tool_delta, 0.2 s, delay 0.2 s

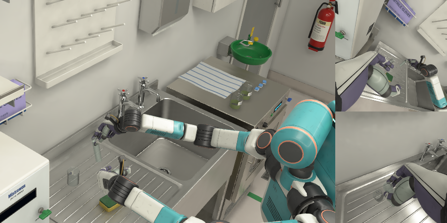R -132 1262 1616, -55 80 -23, -21 14 97, 21, tips 15 27 122, 24 63 123, 6 63 123, -7 28 64, -17 30 57. L -21 1083 1237, 38 34 86, 89 -40 -23, 52, tips 15 -14 122, 24 -81 123, 6 -81 123, -8 -31 78, -18 -32 70. Camera 1511, 8 55 83, 99 -13 0

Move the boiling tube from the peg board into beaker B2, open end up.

R485503522500500500485t502517495i499494499m500488495r500500498l501500501 L476489510500500500501t500500500i500500500r500500500l500500500
